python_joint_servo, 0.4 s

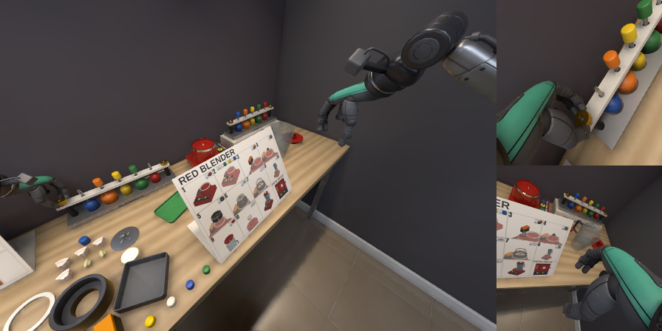R joints 85 61 -57 111 76 -84 31, 497 -218 367, -1 1 -100, 97 26 -1, 63, tips 15 7 125, 24 85 125, 6 85 125, -10 40 66, -22 39 59. L joints 26 67 -13 56 78 -52 -19, 484 665 110, 1 -1 -100, -98 -21 0, 22, tips 15 -28 124, 24 -66 125, 6 -65 125, -10 -43 56, -22 -42 51. Torso joints 324. Base. Head 0 36. Camera 110 0 572, 78 0 -63, 0 -100 0
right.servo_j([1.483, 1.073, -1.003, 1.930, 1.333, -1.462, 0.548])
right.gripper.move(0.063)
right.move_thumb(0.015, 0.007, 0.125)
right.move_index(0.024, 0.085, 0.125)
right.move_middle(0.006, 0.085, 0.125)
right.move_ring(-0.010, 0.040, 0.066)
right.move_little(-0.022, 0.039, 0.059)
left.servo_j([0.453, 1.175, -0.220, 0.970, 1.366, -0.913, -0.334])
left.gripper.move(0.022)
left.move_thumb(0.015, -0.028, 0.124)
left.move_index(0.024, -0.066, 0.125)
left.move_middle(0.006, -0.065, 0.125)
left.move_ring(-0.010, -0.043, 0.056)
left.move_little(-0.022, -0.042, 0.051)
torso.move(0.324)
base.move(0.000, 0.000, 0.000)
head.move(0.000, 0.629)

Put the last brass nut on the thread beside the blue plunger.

right.servo_j([1.483, 1.072, -1.004, 1.930, 1.333, -1.464, 0.548])
right.move_little(-0.021, 0.039, 0.059)
left.servo_j([0.559, 1.122, -0.212, 0.837, 1.446, -1.004, -0.665])
left.move_thumb(0.015, -0.027, 0.124)
left.move_index(0.024, -0.067, 0.125)
left.move_middle(0.006, -0.066, 0.125)
left.move_ring(-0.011, -0.042, 0.056)
head.move(-0.003, 0.626)
